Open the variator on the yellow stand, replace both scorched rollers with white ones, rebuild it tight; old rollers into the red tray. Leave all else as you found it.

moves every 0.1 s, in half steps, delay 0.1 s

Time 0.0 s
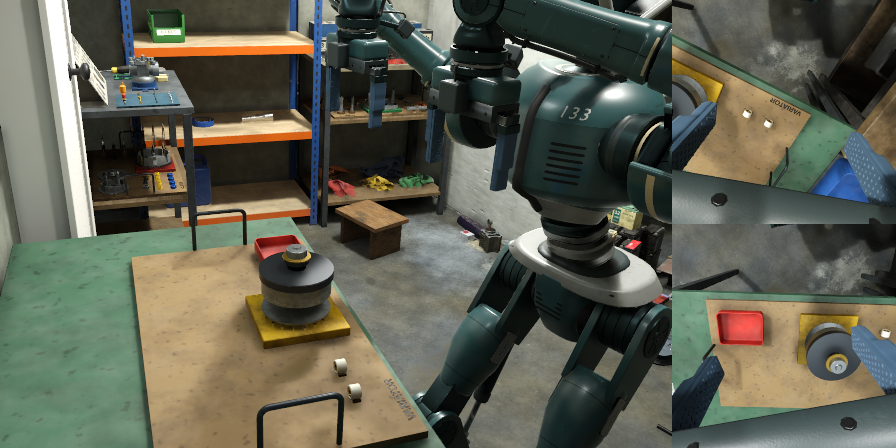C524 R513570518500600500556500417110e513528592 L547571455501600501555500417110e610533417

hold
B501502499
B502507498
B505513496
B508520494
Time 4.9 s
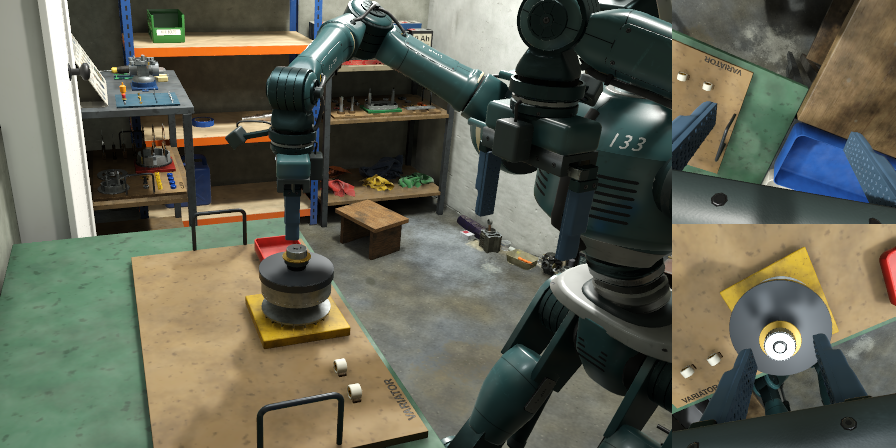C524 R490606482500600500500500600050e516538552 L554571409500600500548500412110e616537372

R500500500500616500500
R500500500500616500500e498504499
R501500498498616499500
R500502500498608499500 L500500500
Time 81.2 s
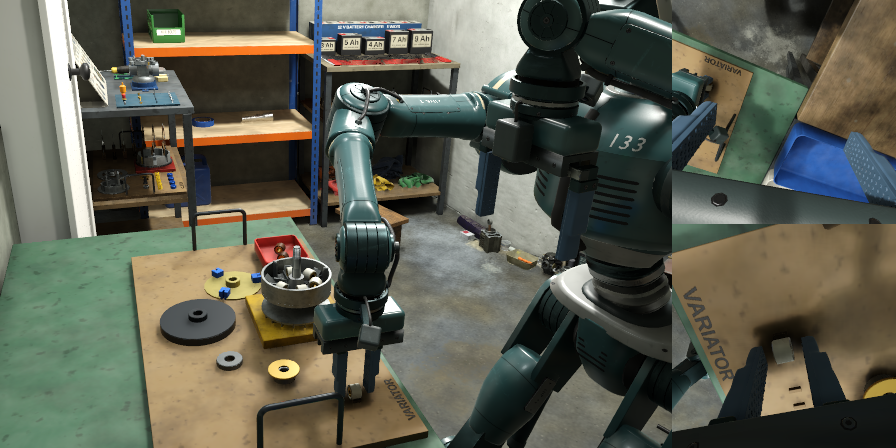C524 R515643434500600500405500468031e513565506 L554571409500600500548500412110e616537372

R500500500
hold
hold
hold
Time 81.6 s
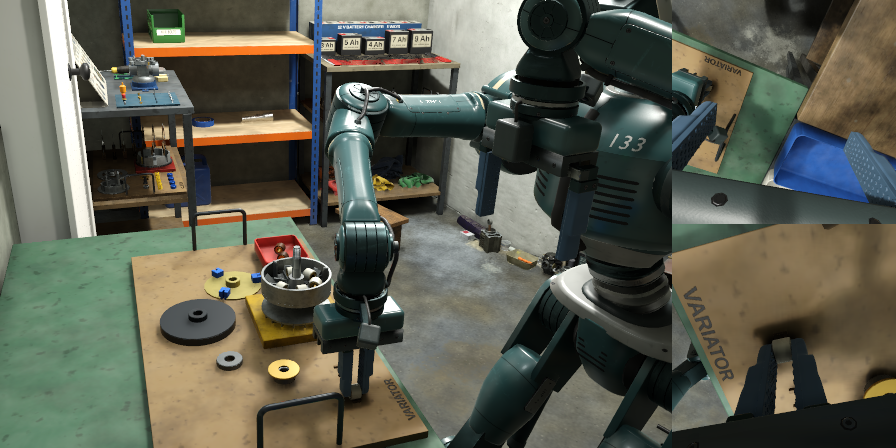C524 R515643434500600499405500468014e513565506 L554571409500600500548500412110e616537372

R500494500
R500482500
R495464507
R487444521
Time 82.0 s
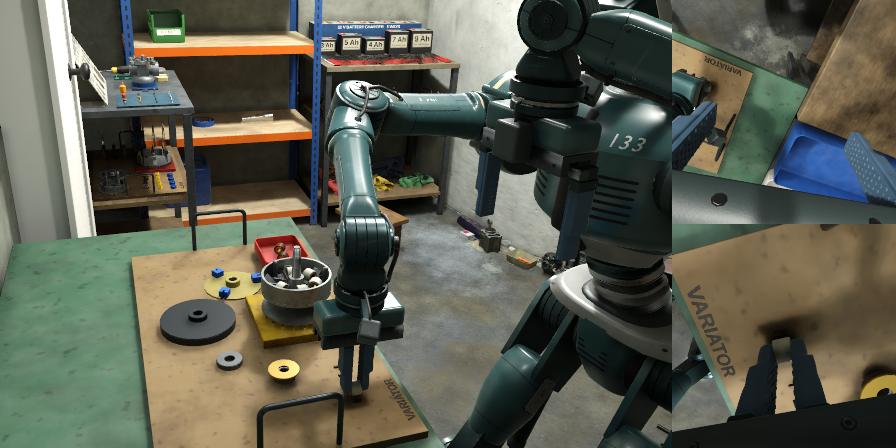C524 R515641434500600499405500468014e513564506 L554571409500600500548500412110e616537372

R479430534501492498500
R472428547503478499500
R467428553502468501500
R466426555500464500500
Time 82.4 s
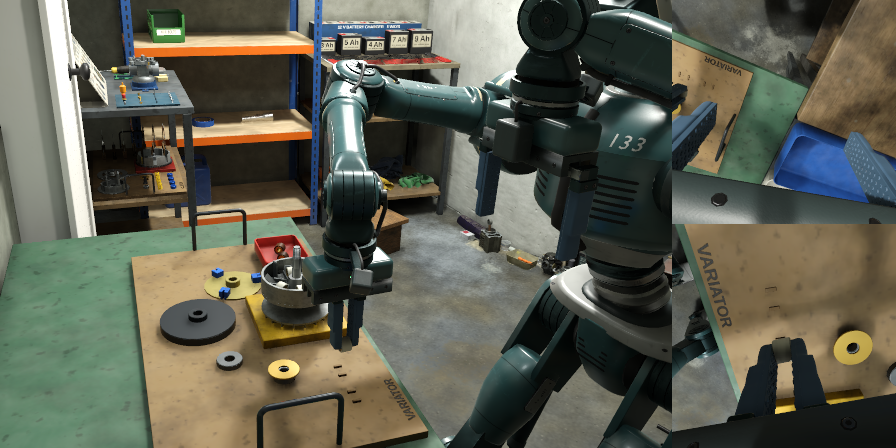C524 R510627441500600500409500458014e511558514 L554571409500600500548500412110e616537372

R466426555501464498500
R465428557501464498500
R464434559500466500500
R461438562500466500500
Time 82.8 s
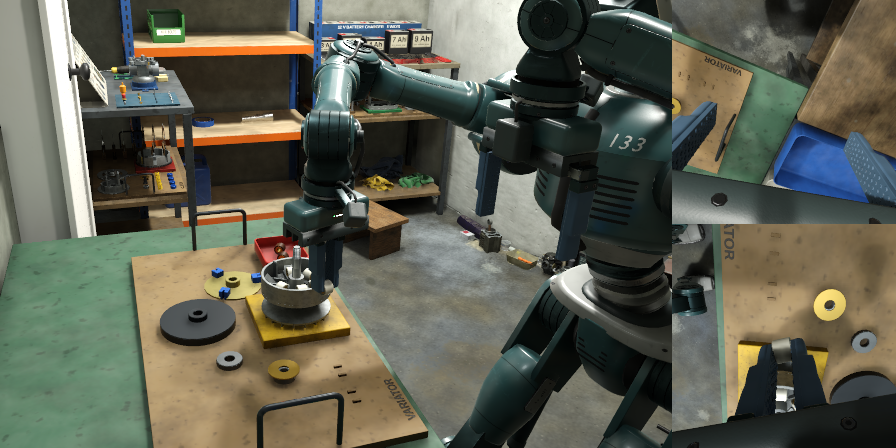C524 R503611453501600499423500436014e510552527 L554571409500600500548500412110e616537372

R458446567502464501500e504482558
R454458572502464501500e504486558
R453474574500464500500
R453494576501464498500
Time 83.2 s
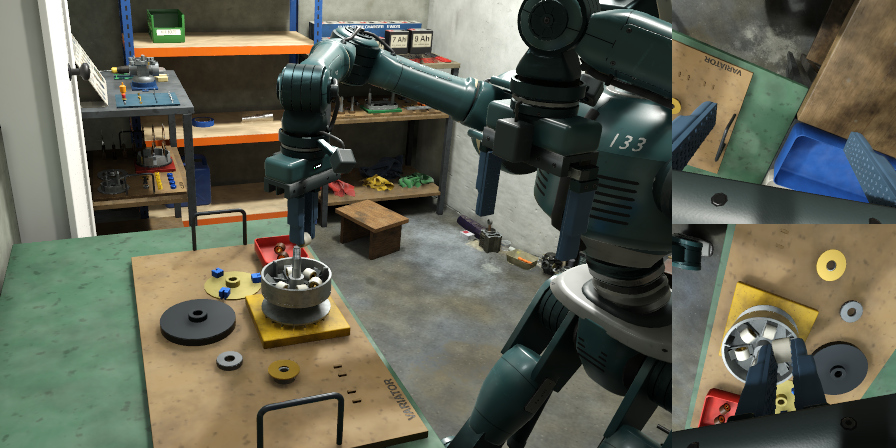C524 R494601467500600500442500419014e510548540 L554570409500600500548500412110e616537372

R455520570500464500500
R462546560502464501500
R474570541502464501500
R487588521500464500500
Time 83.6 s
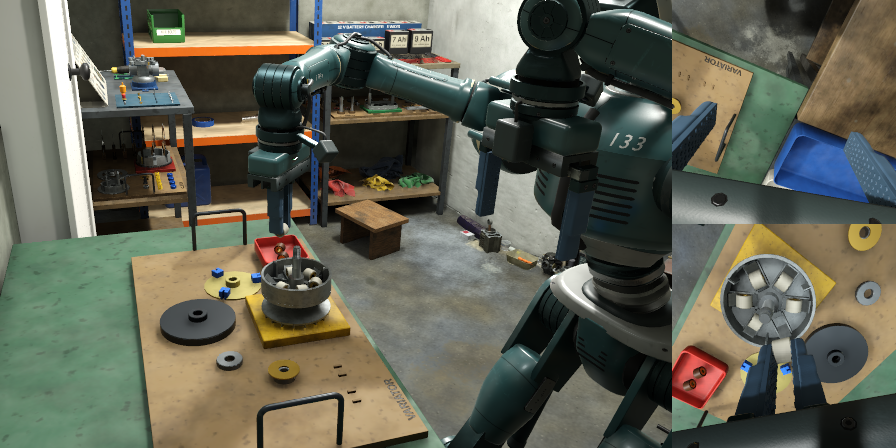C524 R484609482500600500468500405014e510555553 L554571409500600500548500412110e616537372

R495574507500472500500
R499538502
hold
hold
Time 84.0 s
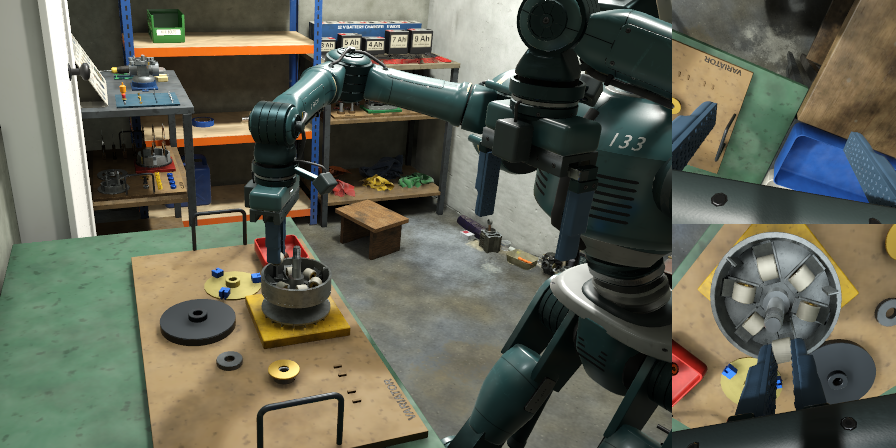C524 R484619483501600500480500402014e509559554 L554571409500600500548500412110e616537372

hold
R500522500507500499500
R502540501514500497500e495502472
R503542499512500498500e495504476
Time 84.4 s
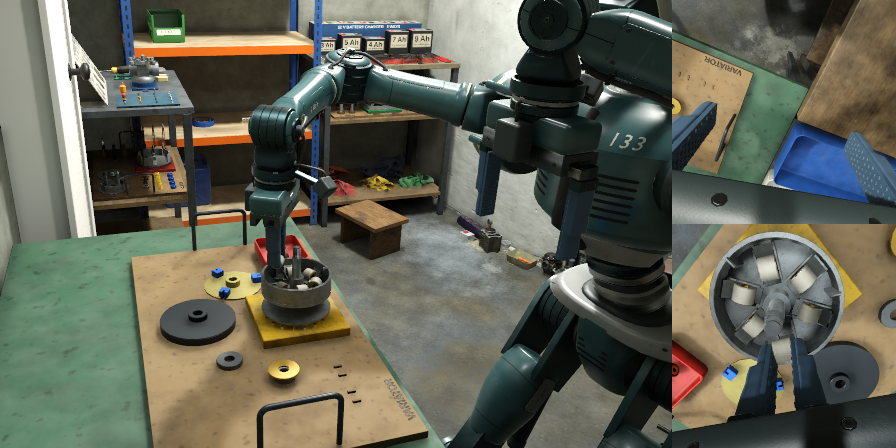C524 R484623483502600505480505402014e509560551 L554571409500600500548500412110e616537372

R501526498
R500514496
R499508493
R499506493497500501500
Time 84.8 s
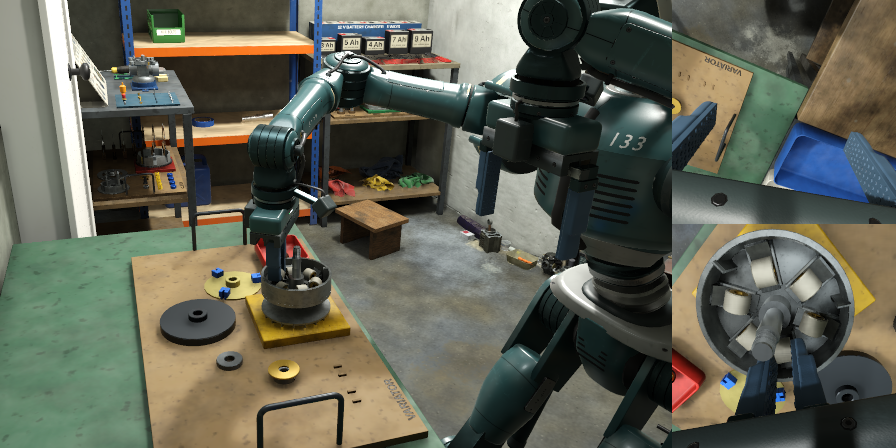C524 R484626482501600507480507402014e508561549 L554570409500600500548500412110e616537372

R499508497493500501500
R500506500488500502500
R501506503488500502500
hold
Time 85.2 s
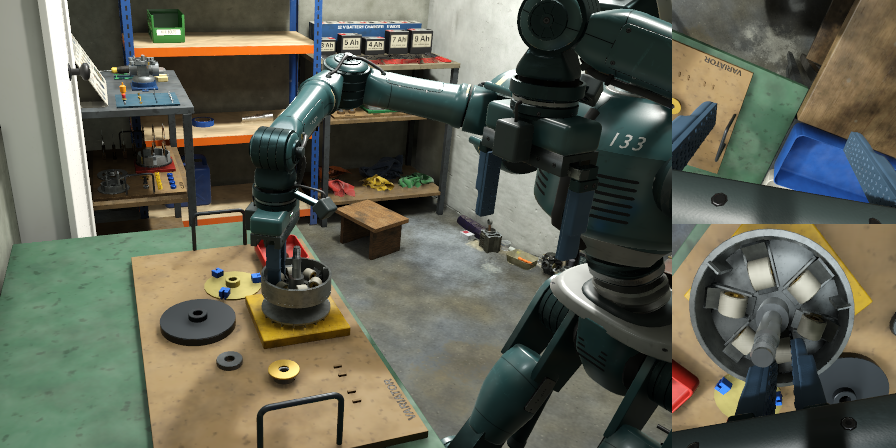C524 R484628482500600501480501402014e509562553 L554571409500600500548500412110e616537372

hold
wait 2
R500502500500500500510
R500502500500500500505
hold
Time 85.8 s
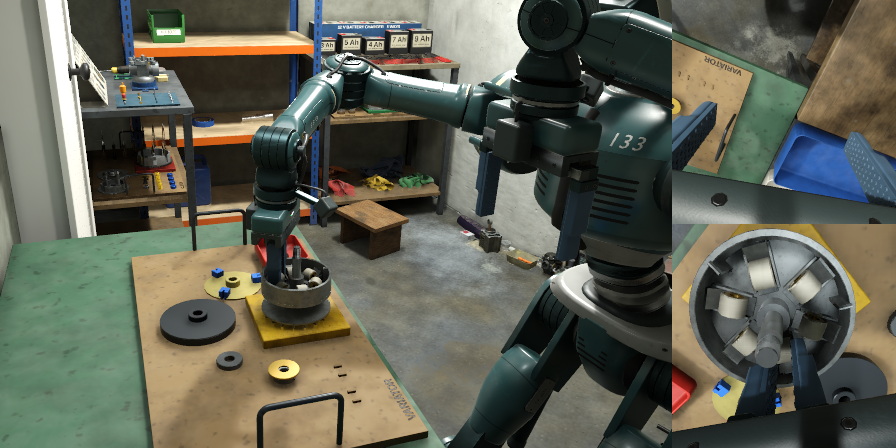C524 R484628482500600500480500402016e509562553 L554571409500600500548500412110e616537372

hold
R499496502
R500480500
R500462500
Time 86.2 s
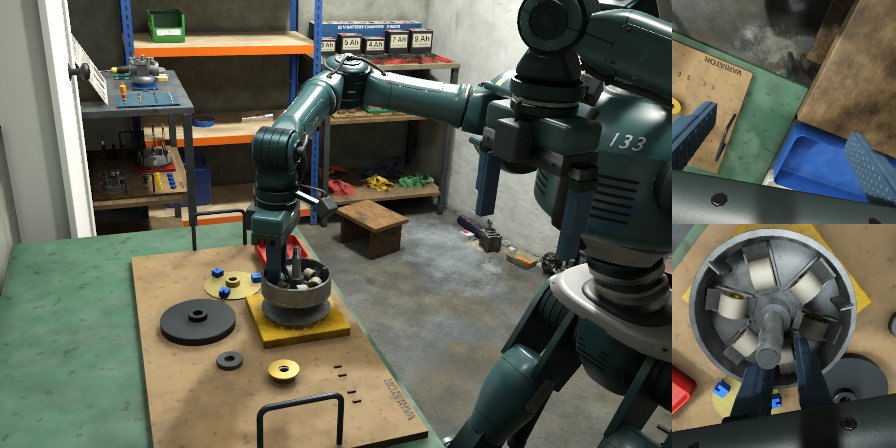C524 R484627483500600500480500402019e509561553 L554571409500600500548500412110e616537372

R500454500
R497456503500502500503
R481466520500514500500
R463478541500528500505
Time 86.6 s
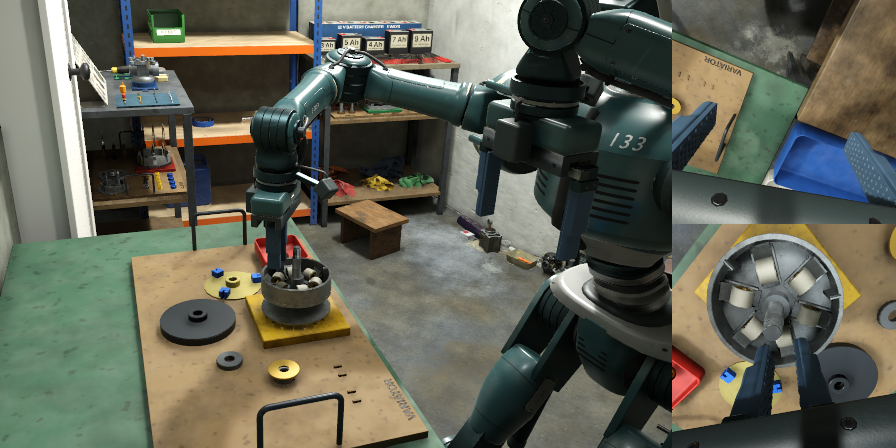C524 R484619483500600500480500402022e509559554 L554571409500600500548500412110e616537372

R448502561500536500500
R441522568500536500505
R441544568500536500500
R445558563500536500504
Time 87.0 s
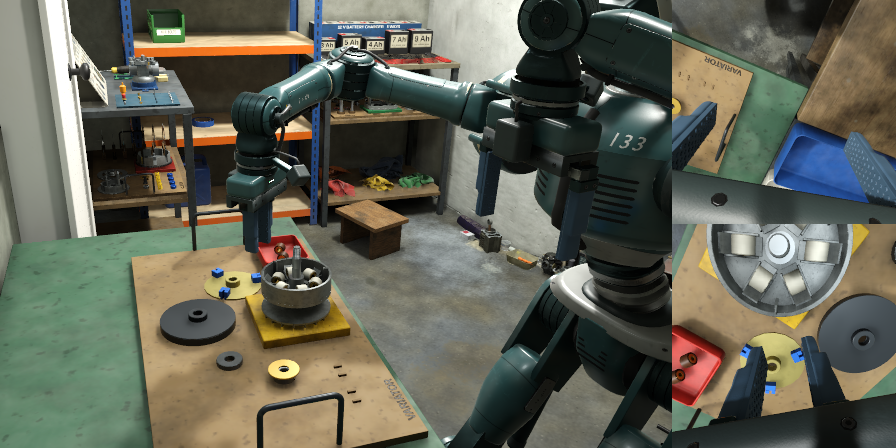C524 R472620495500600500455500411032e511561561 L554571409500600500548500412110e616537372

R449568559500536500500e504522517
R457568549502532501500
R474544530501520503500
R491518511499508502500
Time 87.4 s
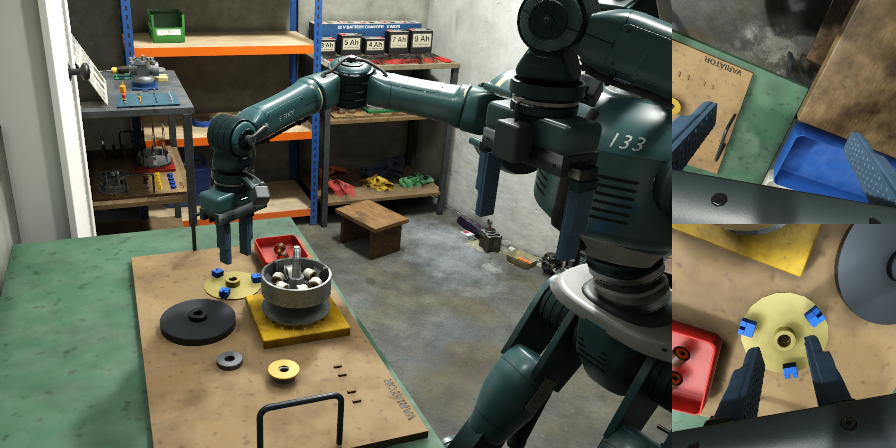C524 R463632506501600500436500423036e511565563 L554571409500600500548500412110e616537372

hold
hold
R499534497
R501564498
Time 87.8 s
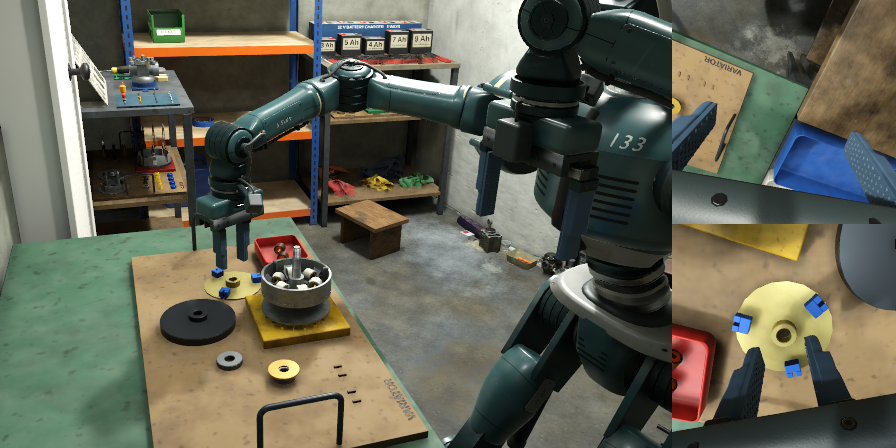C524 R462634507500600499434500425036e511566564 L554571409500600500548500412110e616537372

R500558500
R500528500
hold
hold
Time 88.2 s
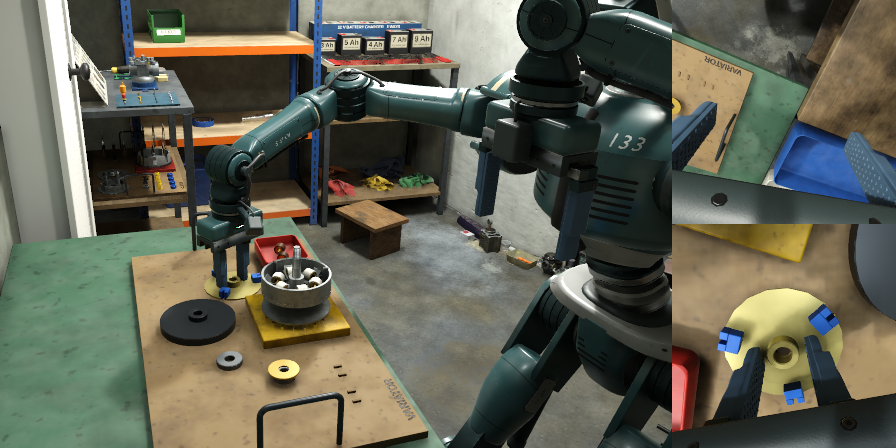C524 R462644507500600500434500425036e510570562 L554571409500600500548500412110e616537372

hold
R500500500502500501464
hold
hold
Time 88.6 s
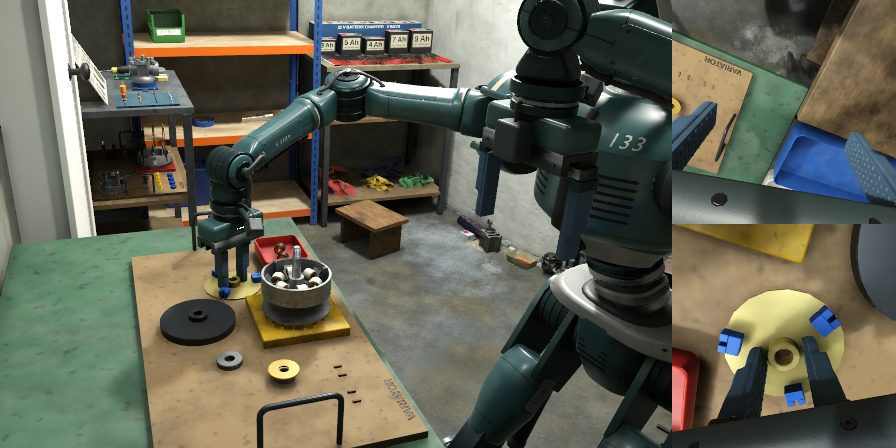C524 R462645507500600500434500425027e510570562 L554571409500600500548500412110e616537372

hold
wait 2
R500484500
R500454500
R498430499498500499500
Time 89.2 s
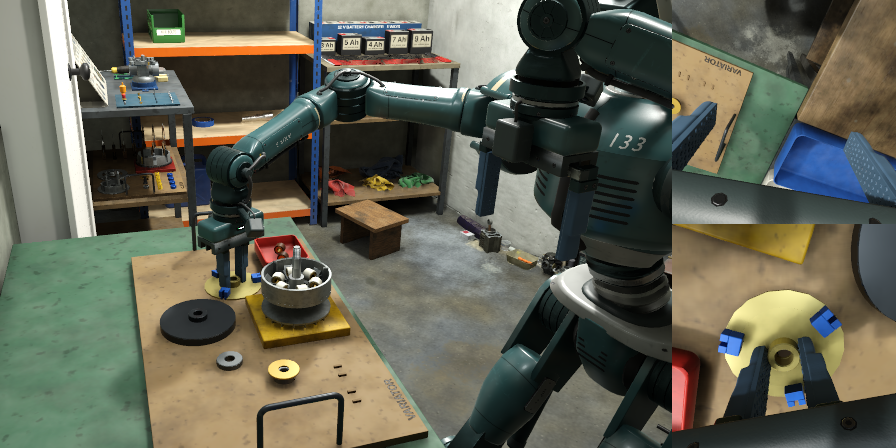C524 R462644507500600500434500425026e510570562 L554571409500600500548500412110e616537372

R500422500
R503424497
R508428492
R514430487e504468500
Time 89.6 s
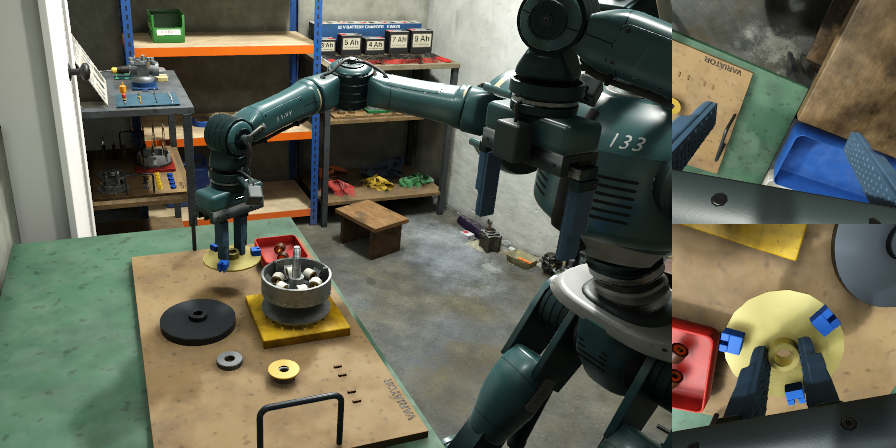C524 R462629507500600500434500425026e511565564 L554571409500600500548500412110e616537372

R524428480
R535430469500502500500
R543438460
R551454452
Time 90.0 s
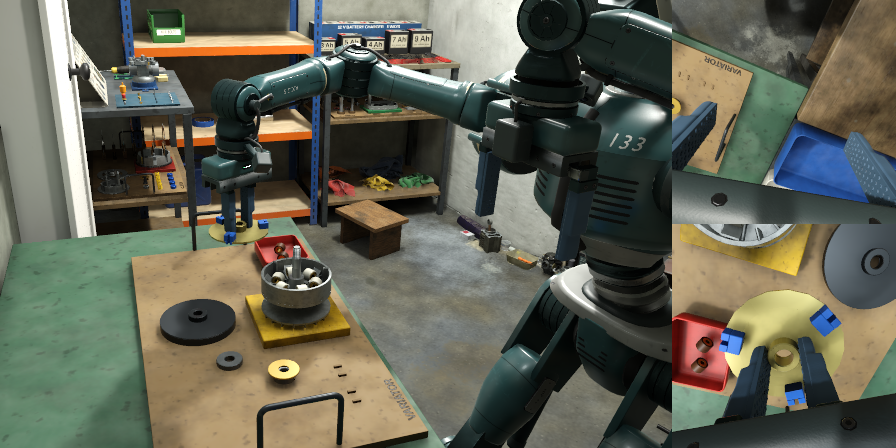C524 R467614503500600500434500425026e512558564 L554571409500600500548500412110e616537372

R557468448
R562480446
R565488443e497484477
R564494442e495482470
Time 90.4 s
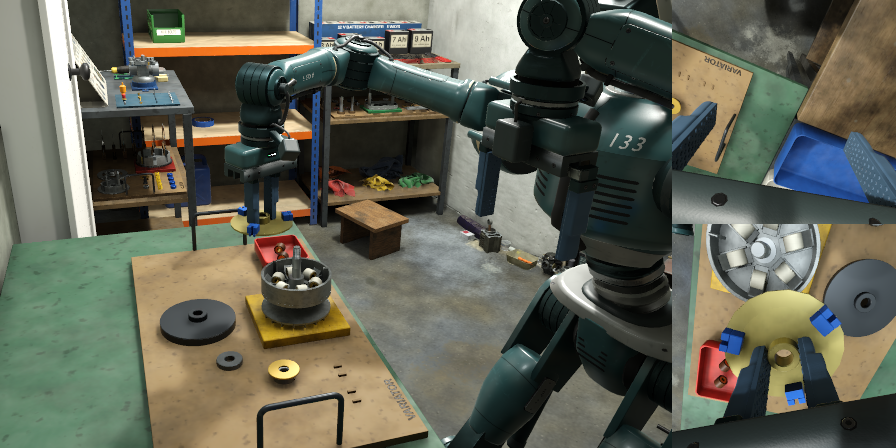C524 R479607492499600500433500426026e512555561 L554571409500600500548500412110e616537372

R564498442
R552500455
R526500479
hold
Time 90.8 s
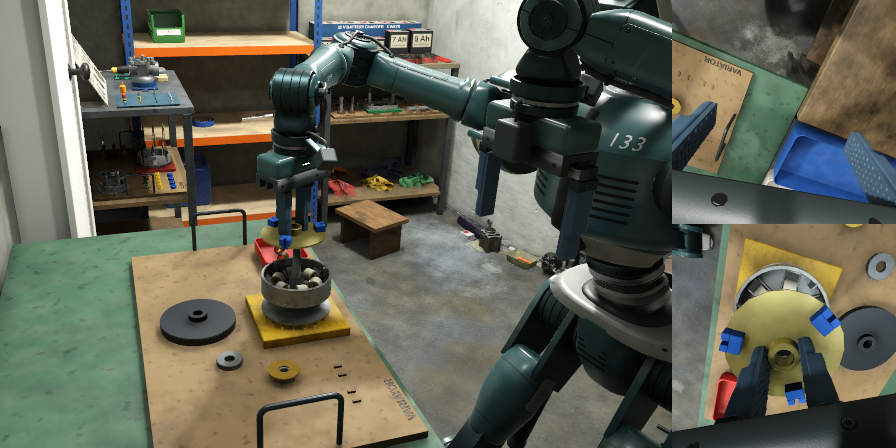C524 R491606481499600500433500425026e511552554 L554571409500600500548500412110e616537372

hold
hold
hold
R500512500500502500500
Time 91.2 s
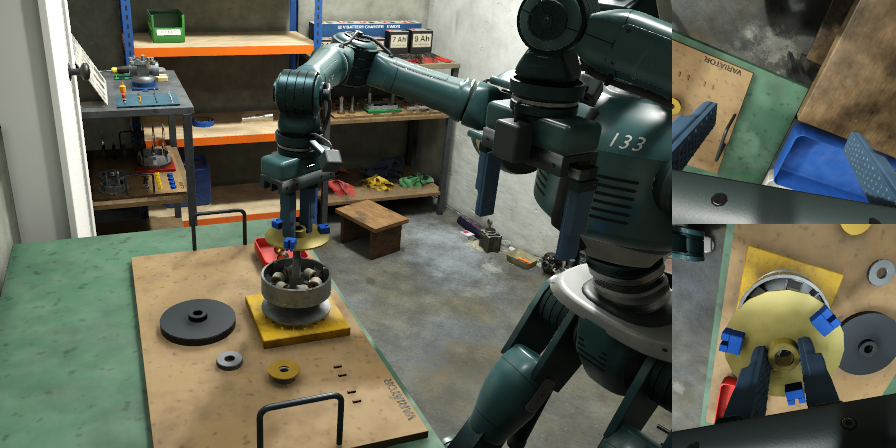C524 R492606481500600500433500426026e511552554 L554571409500600500548500412110e616537372

R501530498
R501542498
R500544500
R500546500
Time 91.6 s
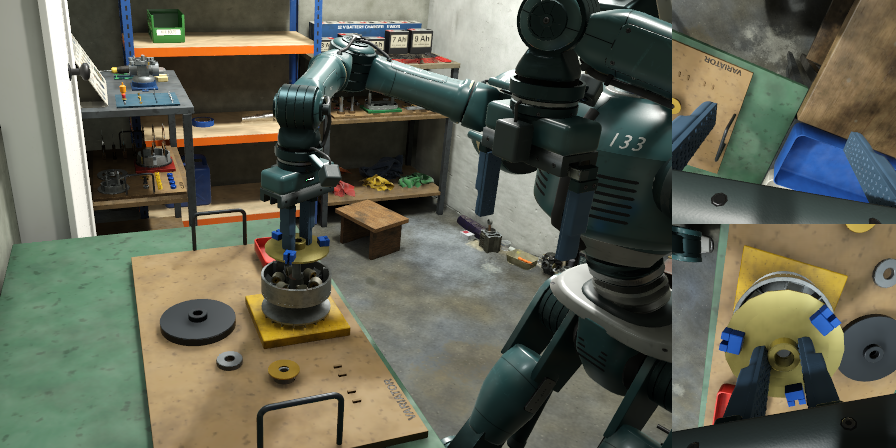C524 R492613480500600500433500426026e510554554 L554571409500600500548500412110e616537372

R500546500
R501540498
R503528499
R501516498500500500500
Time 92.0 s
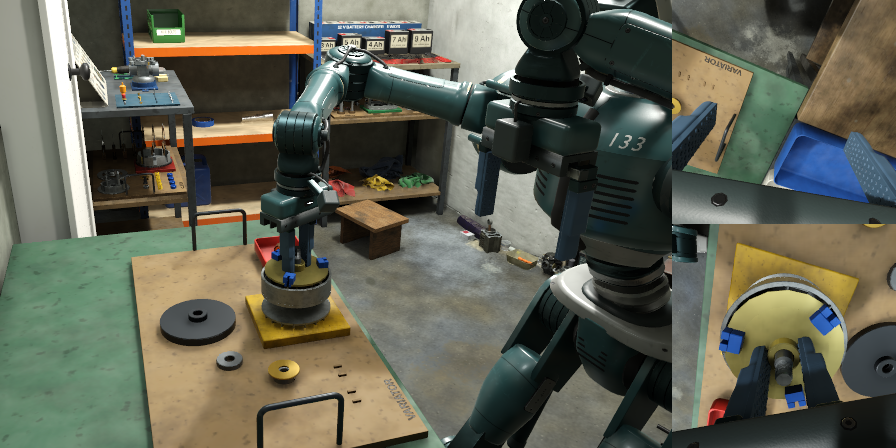C524 R492622481500600500432500426026e509558554 L554571409500600500548500412110e616537372

R501508498
R501502498
hold
hold
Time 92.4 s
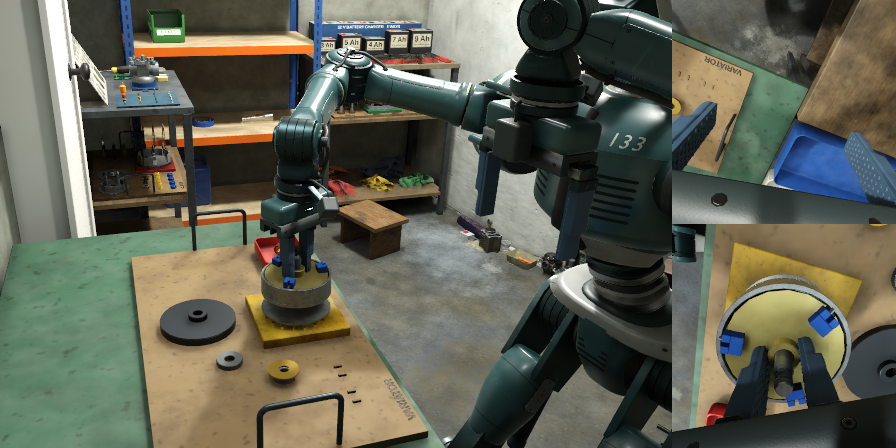C524 R492624481500600500432500426026e509559554 L554571409500600500548500412110e616537372

R501500498500500500510
R501500498500500500507
hold
hold
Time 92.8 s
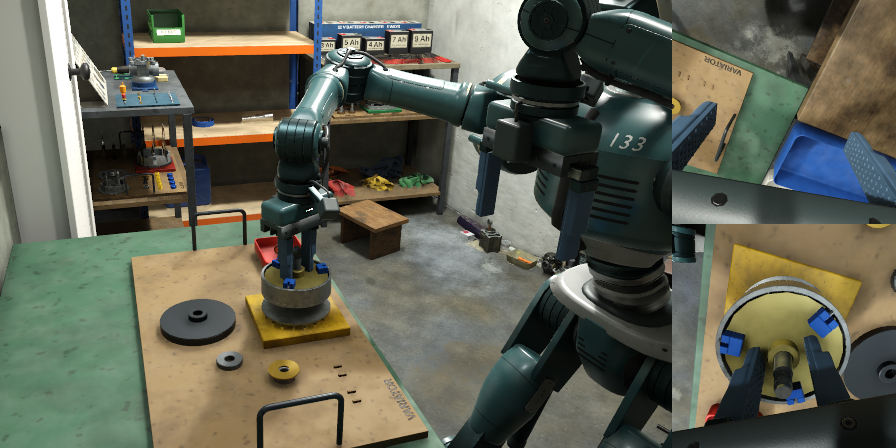C524 R492624480500600500433500426032e509559554 L554571409500600500548500412110e616537372

R502488501
R502466501e504478500
R500448500500492500500
R500442500500478500500
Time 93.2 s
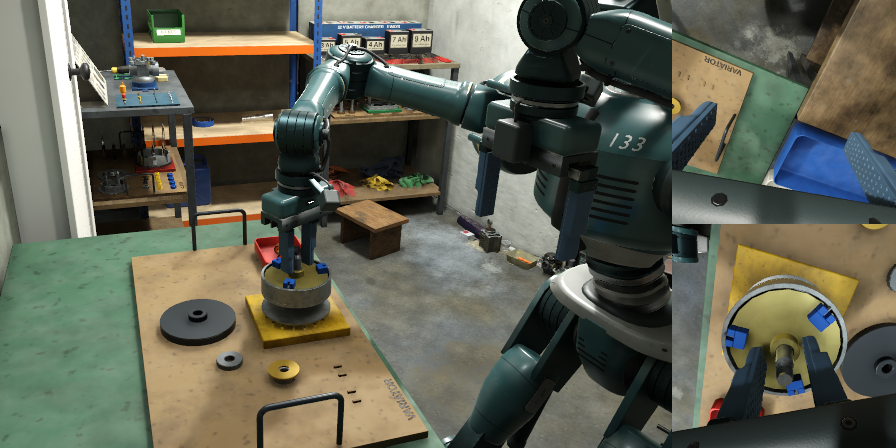C524 R492619481500600500433500426033e510558554 L554571409500600500548500412110e616537372

R500442500500468500500
R500444500500464500500
R484452497500462500500
R457468493501462498500
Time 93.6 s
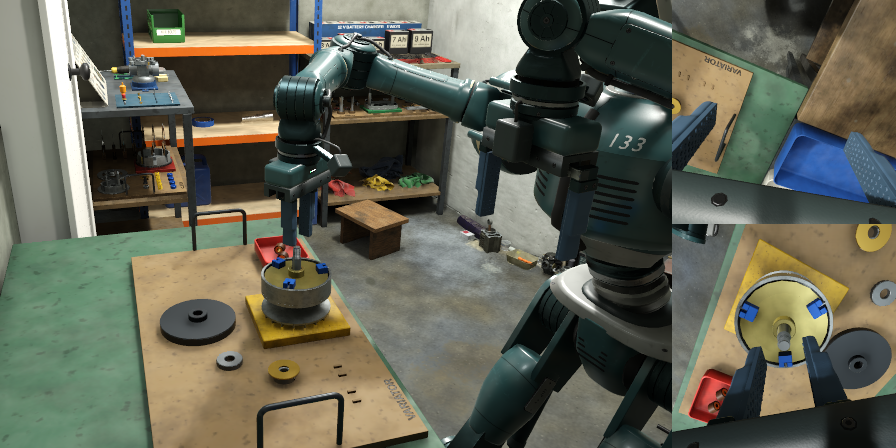C524 R491606480500600500455500411033e511553554 L554571409500600500548500412110e616537372

R430492490501464498503
R414516487500464500500
R410536488499462502504
R414552487499462502500
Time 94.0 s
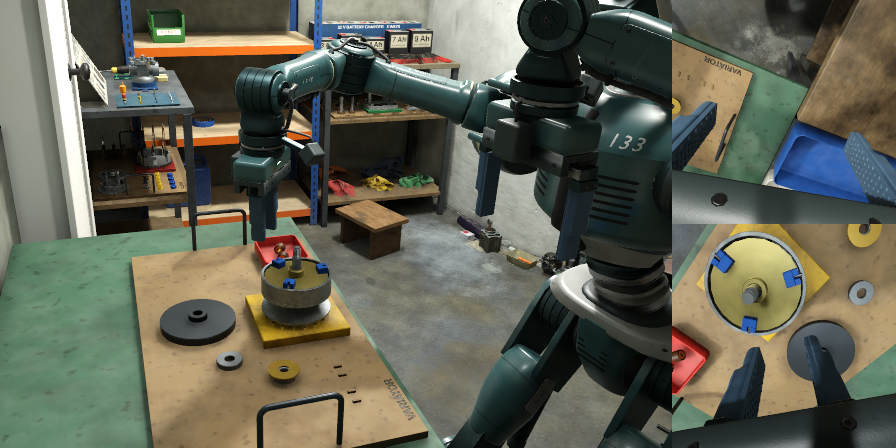C524 R477607478501600500476500403038e509554548 L554571409500600500548500412110e616537372

R420566488501462503500
R429574489501464503500
R434580492501464503504
R436582492499462502500
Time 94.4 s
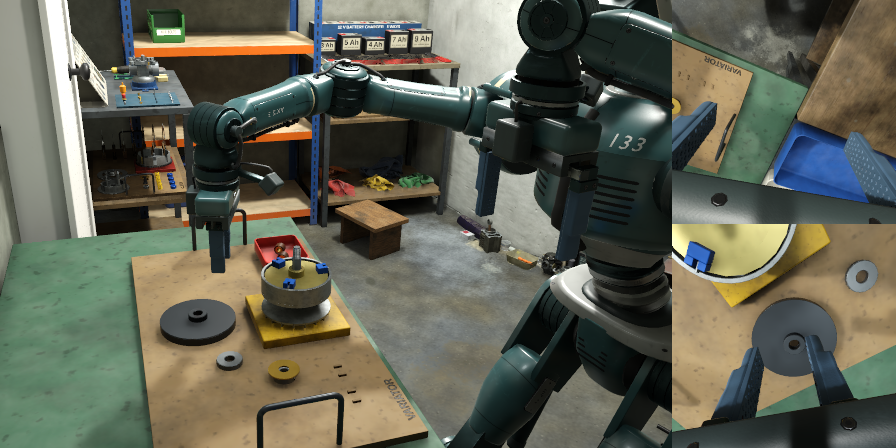C524 R462621476501600500503500400042e507562537 L554571409500600500548500412110e616537372

R450566494499470502500
R476534496
R494508498501496503500
hold
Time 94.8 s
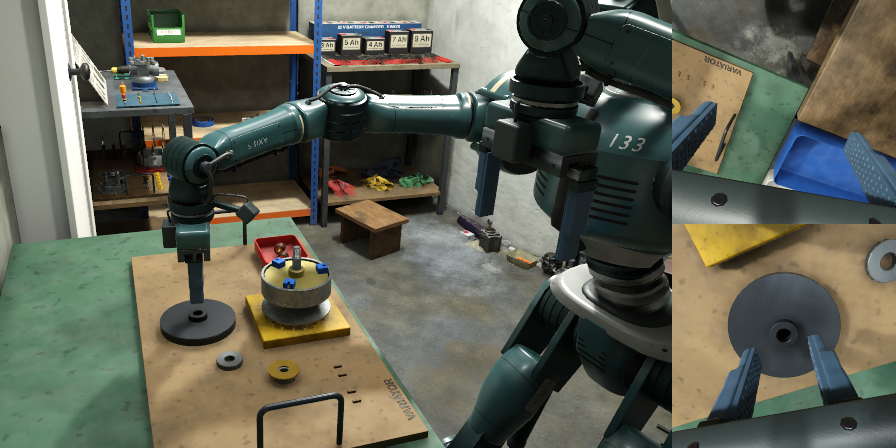C524 R454631475500600500519500402042e507570528 L554571409500600500548500412110e616537372

R500500500500500500500
hold
hold
R498536499
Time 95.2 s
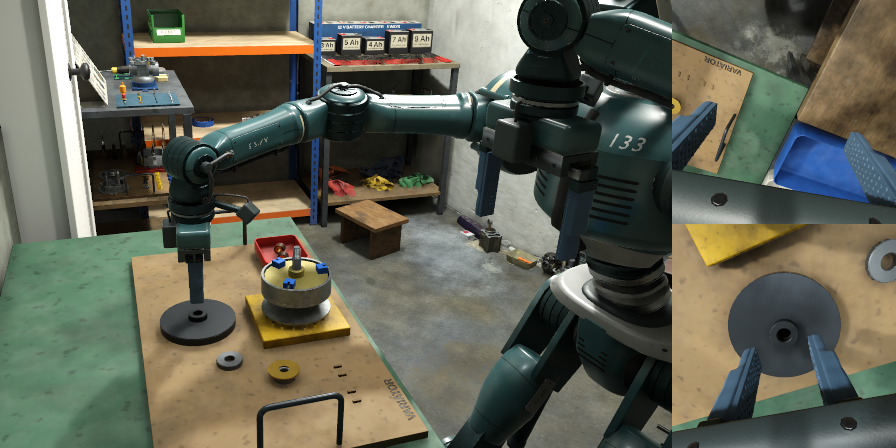C524 R454631475500600500520500402042e507570528 L554571409500600500548500412110e616537372

R498566499
R500560500
R500528500
R500508500
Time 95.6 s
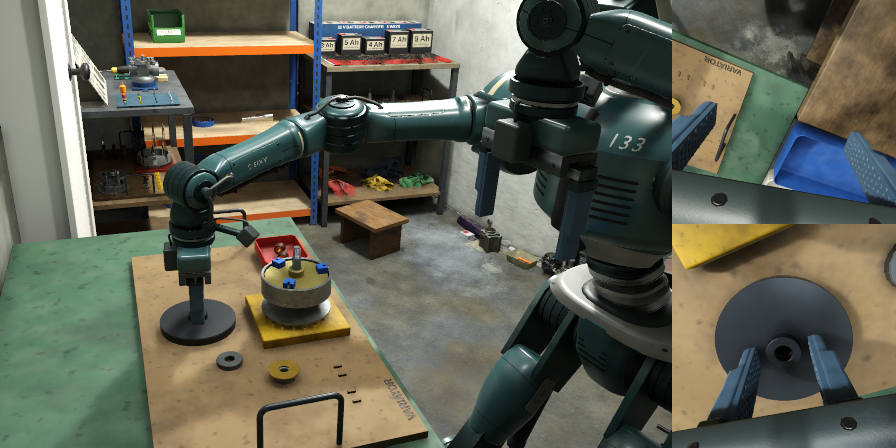C524 R453641475500600500520500402042e507575526 L554571409500600500548500412110e616537372

hold
hold
R500500500500500500460
R500498500500500500460
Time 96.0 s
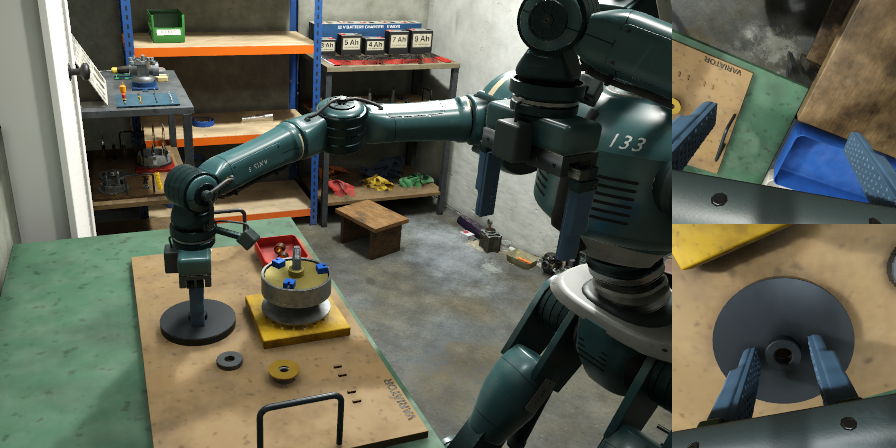C524 R454642475500600500520500402039e507575526 L554571409500600500548500412110e616537372

R500500500500500500461
hold
R500496500
R500478500
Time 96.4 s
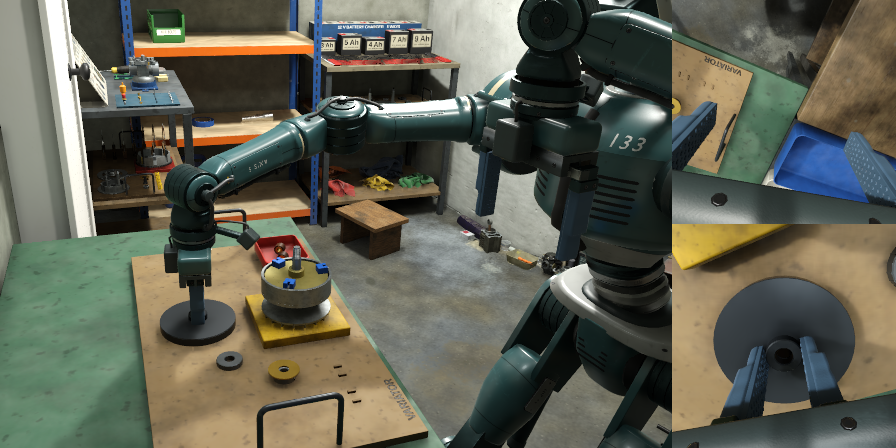C524 R454642475500600500520500402029e507575526 L554571409500600500548500412110e616537372

R500456500
R500444500
R500442500
R502430501e502458505
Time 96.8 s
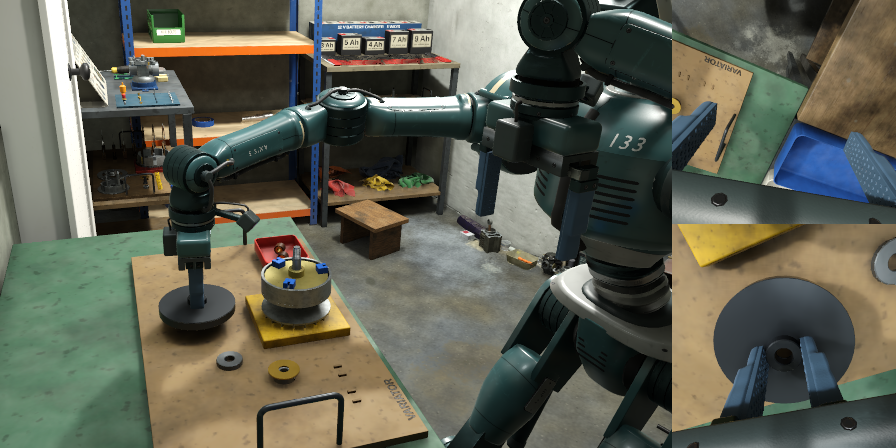C524 R453633475500600500520500402029e507572527 L554571409500600500548500412110e616537372

R508418501
R517402501
R529400504
R557416509
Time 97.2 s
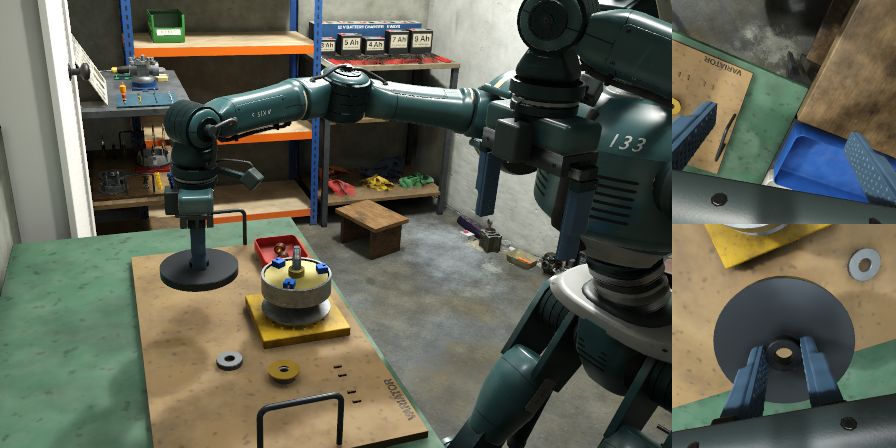C524 R456615475500600500520500402029e507562529 L554571409500600500548500412110e616537372

R588442513
R609468516
R615484516499500497500
R617496517
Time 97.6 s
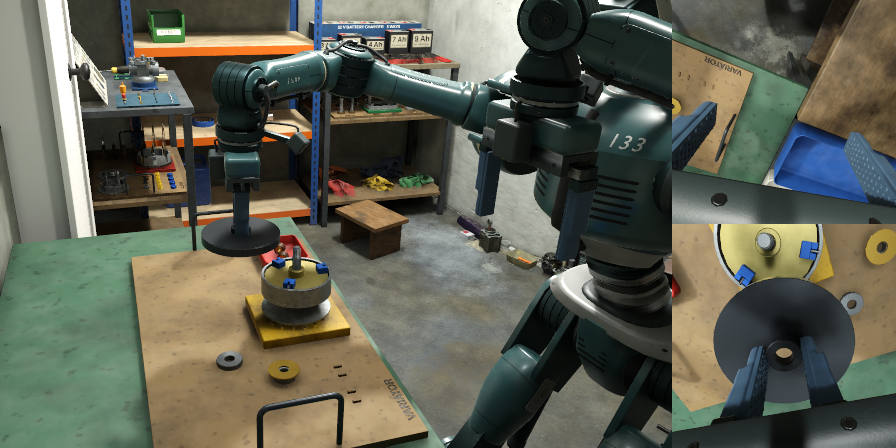C524 R474604478499600500520500402029e509555543 L554571409500600500548500412110e616537372

R609500516e512488553
R571502511e508492532
hold
hold
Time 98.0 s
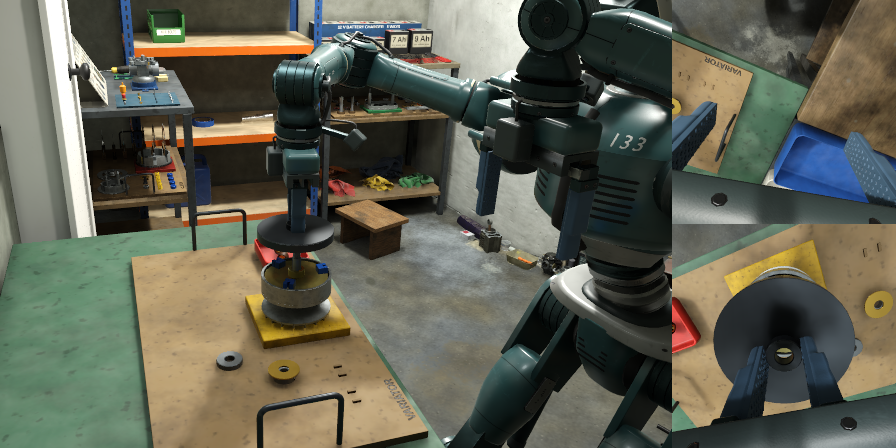C524 R492603481500600500520500402029e511553554 L554571409500600500548500412110e616537372

hold
hold
hold
R501516498
R503532499
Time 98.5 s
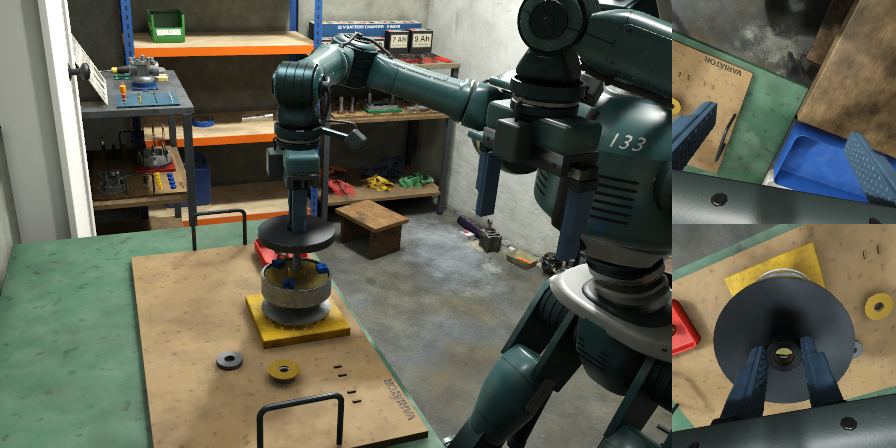C524 R492604481500600500520500402029e511553554 L554571409500600500548500412110e616537372

R502546501
R499550502
R499554502
R500552500
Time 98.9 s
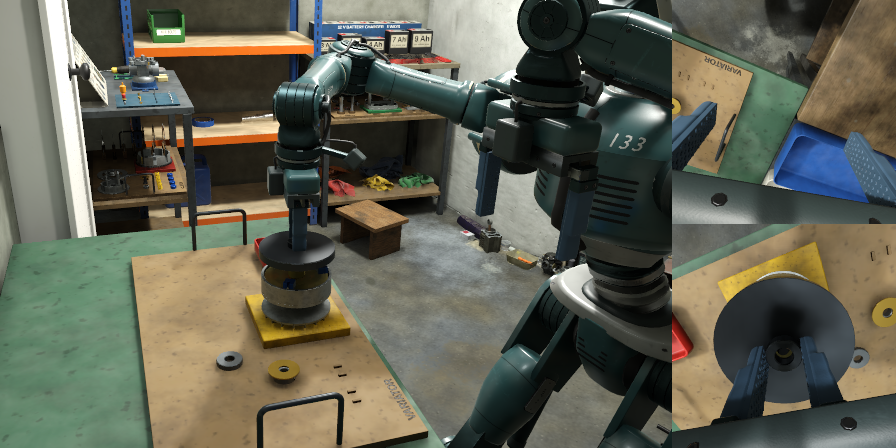C524 R492612481500600500520500402029e510557554 L554571409500600500548500412110e616537372

R500536500
R500518500
R500504500
hold
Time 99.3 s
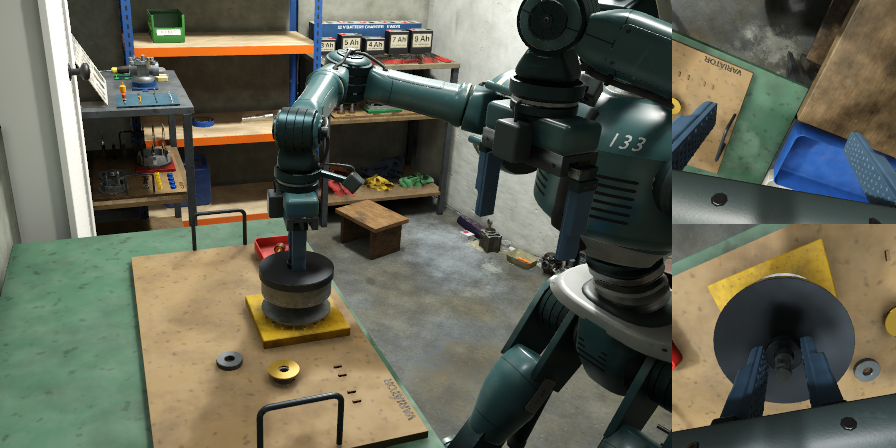C524 R492620481500600500520500402029e509560554 L554571409500600500548500412110e616537372

hold
R500500500500500500510
R500500500500500500507
hold
hold
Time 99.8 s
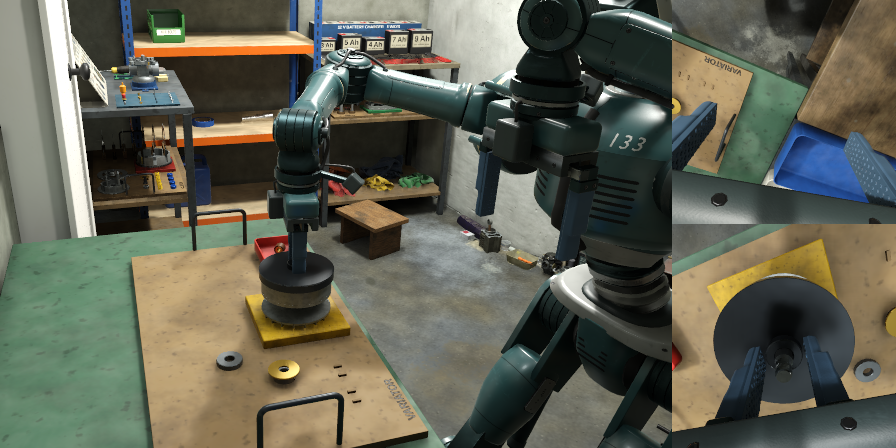C524 R492620481500600500520500402036e509560554 L554571409500600500548500412110e616537372

R500486500
R500458500
R501436498500496500500
R501430498500490500500e507466499
